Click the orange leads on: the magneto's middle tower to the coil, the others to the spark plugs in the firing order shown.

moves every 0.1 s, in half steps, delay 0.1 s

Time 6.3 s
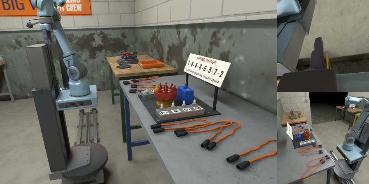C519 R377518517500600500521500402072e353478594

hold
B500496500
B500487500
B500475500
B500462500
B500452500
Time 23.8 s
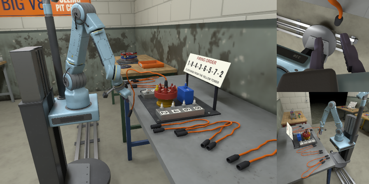C519 R472605511521591536558518420028e430483505

R484512503
hold
hold
hold
R510522498497512505500
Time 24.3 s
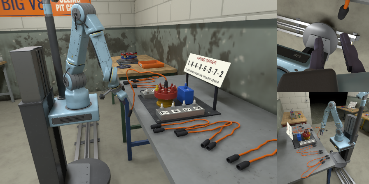C519 R470606511521591535557518420028e430484504

R522548498493522509500
R532564497490528512500
R532566497488530510500e563546465
R529556501492524510500e550544463
R525540504495514507500e532538462
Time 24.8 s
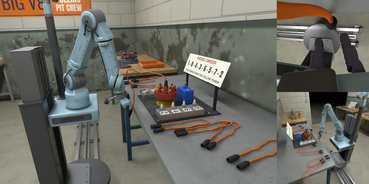C519 R477622511519595523535516407028e445494496

R528526507e520530464
R526518510498502500500
R517510503
R508502497
hold
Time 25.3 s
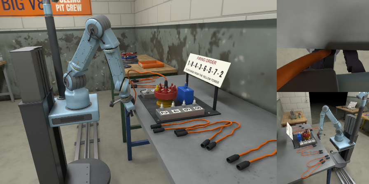C519 R482626512518596521532515406028e449499491

R502500498
hold
R500500500500500500472
hold
hold
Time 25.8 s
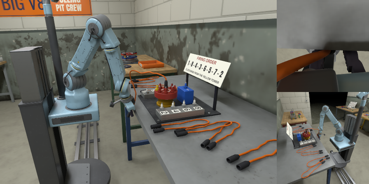C519 R482626512518596521532514406022e449499492

hold
hold
hold
hold
hold
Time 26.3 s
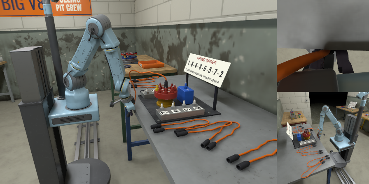C519 R482626512518596521532514406017e449499492

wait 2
R500486500e503482540
R500470500e503466575
R498462502e494464574
R495454493502498498500e478464563
R486434478504494497500e451454557
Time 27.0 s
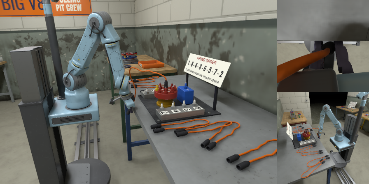C519 R482620512519596521532514406017e447491507

R488414468503488495500
R516412463505478493500
R548416463508470490500
R574424471508468490500
R586428479508470488500
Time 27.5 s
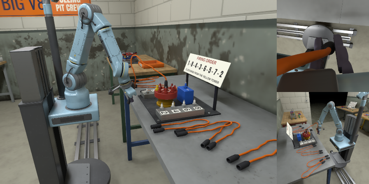C519 R487597503520593530550516415017e436484513

R595434486508470488500
R597436487508472488500
R598440489508472488500
R598442493508470488500
R601444497510470488500
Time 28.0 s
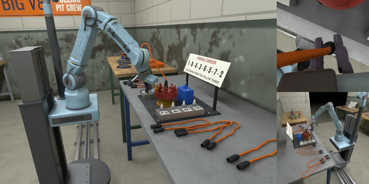C519 R514579499520589542574515434017e444489508

R604448500510470488500
R602454505508470488500
R602464513508470488500
R598476526510470488500
R593488533510470488500
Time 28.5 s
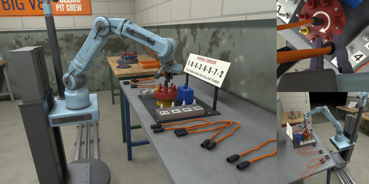C519 R541567501514583554591511460017e462505501

R581498535508472488500
R569504535507476491500
R563506534507478491500
R549514534507478491500
R526526532507476491500
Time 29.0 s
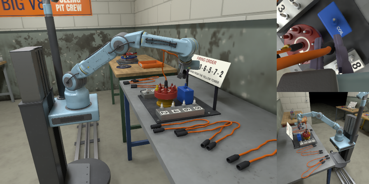C519 R562568511506577563599503486017e480527500

R510524525507480493500
R504514510
hold
hold
hold
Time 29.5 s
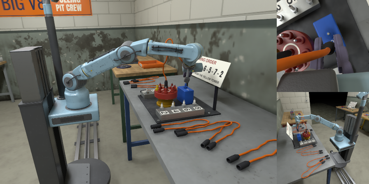C519 R564571514503575566600500495017e483532501

hold
R500500510
R499500520498500498500
R500502526
R500506524
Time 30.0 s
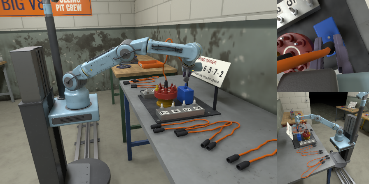C519 R564571518504576565600499495017e482529502

R501512518
R500514510
R499518504
R500518500
R500516500
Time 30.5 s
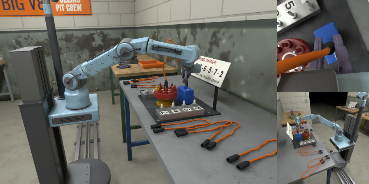C519 R564575521504576565600499495017e482528503

R500516500
R500516500
R500518498
R500522500
R500528500
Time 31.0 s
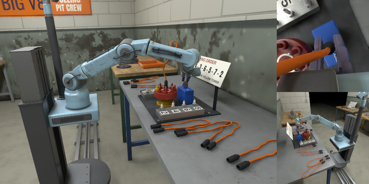C519 R564581521504576565600499495017e482529503

R500534500
R500540500e511512504
R500542498498498502500
R500540498
R500522498
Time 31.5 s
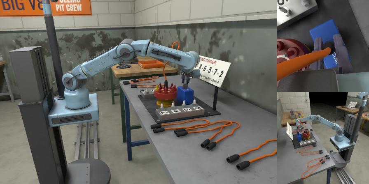C519 R564582521505575566600497495017e482530503

R500504500
R498498500
R498496500498500502500
R498494500
hold
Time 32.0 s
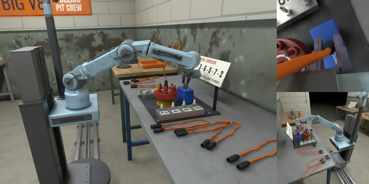C519 R564582521503576565600499496017e483530503

hold
R500500500500500500500
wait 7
R500500500500500500510
R498498500500500500507
R498496500
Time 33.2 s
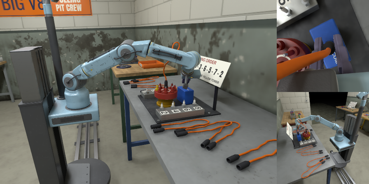C519 R564582521503576565600499495019e483530503

hold
hold
R496500499
R493496495
R495478481
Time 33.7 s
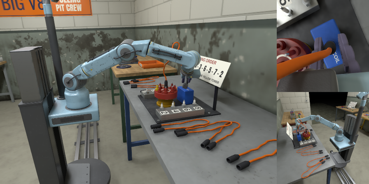C519 R563581520503576565600499496024e482529503

R493460461498502500500
R476458433494506499500
R458466420489510496500
R440482425487514496500
R431494439483518497503
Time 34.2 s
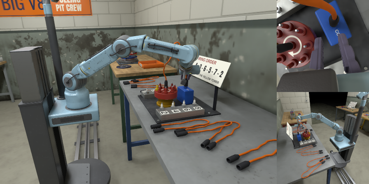C519 R556573505509579561599497490024e472518497

R422500461479520497500
R416500482478522500500
R412500497476522502500
R404500506474522504500
R398502518473524507500
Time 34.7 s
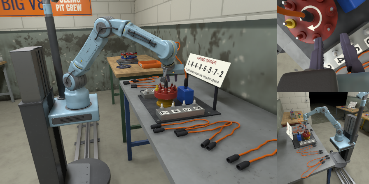C519 R534572498519589540595492471028e450493506

R399506536469528511500
R405512551466530516500
R424518566465530520500
R444522577468530524500
R466528585471530529500
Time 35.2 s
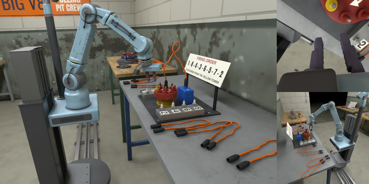C519 R509575511513599507585492448027e435481527

R477532593471530531500
R491534601471530533500e556526576
R502534605474530535500
R510536608476528535500
R514536605479526534500
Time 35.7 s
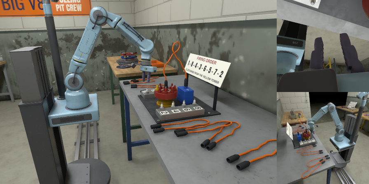C519 R505584538481597482568500426027e449489546

R514534605479526534500
R514534605479528534500
R514534605479528532500
R515532601481526532500
R513526589484522527500
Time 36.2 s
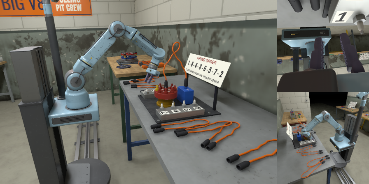C519 R509594569444578473544501410027e470512566

R510522567488516522500
R505512540492510514500
R502506514
hold
hold
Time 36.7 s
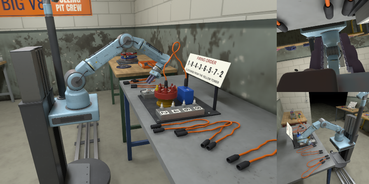C519 R511597579434570473537499407027e475523571

R489516494502502500500
R476534488
R471542487502500498500
R474542488504500497500
R482536491
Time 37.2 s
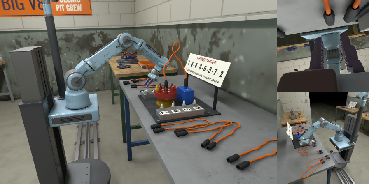C519 R505606577435571475536501407027e474521571

R491530495
R494528499
R496526499
R501516494
R505504491
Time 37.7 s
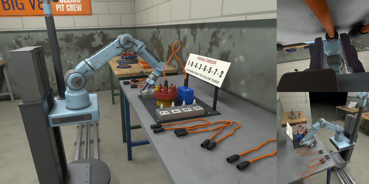C519 R503613576434571475536501407027e476524571

R503500491
hold
hold
R500500500500500500473
hold
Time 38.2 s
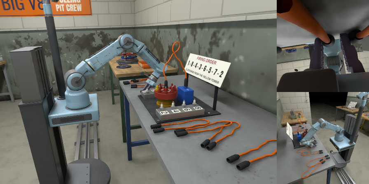C519 R504613574435572475536501407027e476524571

hold
hold
hold
hold
hold
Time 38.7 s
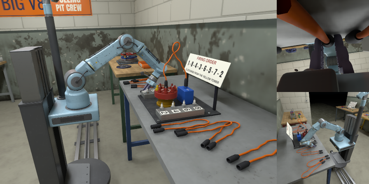C519 R504613574435572475536501407018e476524571

hold
R502474502502502489500
R504450499506502477500e459440495
R506442487510502466500
R510448476513502457500
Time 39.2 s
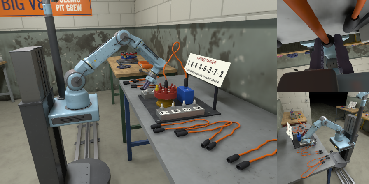C519 R505605574446582480535499406018e469513569

R514458463514504453500
R515468455514504451500
R518476450514504451500
R518478450516504451500
R518478450516504449500
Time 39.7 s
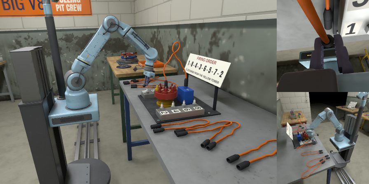C519 R510595560493600496529498404018e452493557

R518480452514504449500
R517484458514504449500
R516486463514504451500
R513488471511502459500
R509490480509502468500
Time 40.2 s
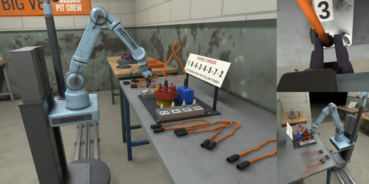C519 R513591550533594506525498403018e440484544

R506492487507502472500
R506488487508502474500
R507480485506502479500
R509474482505500481500
R509470484505500481500
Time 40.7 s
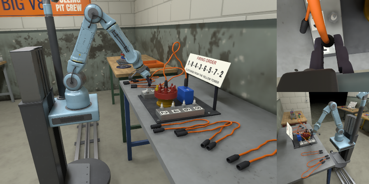C519 R515587546553584511523498403018e435481531

R509470482505502481500
R514482487507502481500
R522504496506502479500
R522516500507500481500
R513510504504500489500
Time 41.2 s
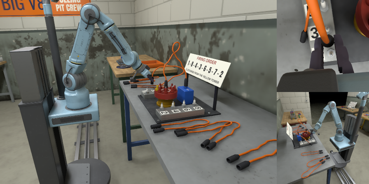C519 R520585543567572515522500402018e437483518

hold
hold
hold
hold
hold
